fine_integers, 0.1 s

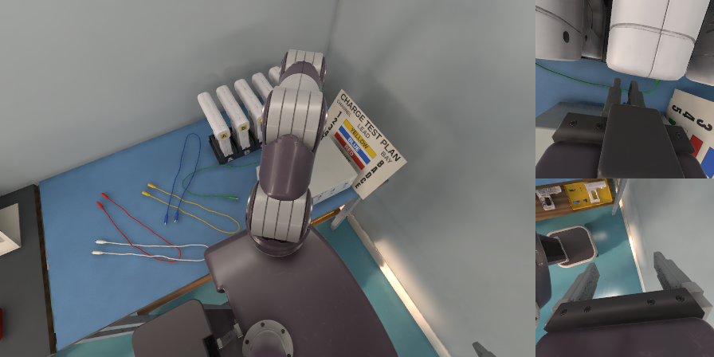R 306 -166 451, 32 29 -90, 95 -11 30, 94. L 317 589 115, 0 33 -94, 100 -1 0, 16. Base. Head 63 63. Camera -21 58 932, 20 40 -89, 89 -45 0
30596,-16595,45090,22281,20946,6948,9400,31651,58930,11467,-20474,-20301,-3407,1632,0,0,0,10997,10986

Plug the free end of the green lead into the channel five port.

30159,-16599,45225,22248,20929,6979,9400,31341,58914,11580,-20490,-20317,-3447,1632,-5084,13,11,10998,10987
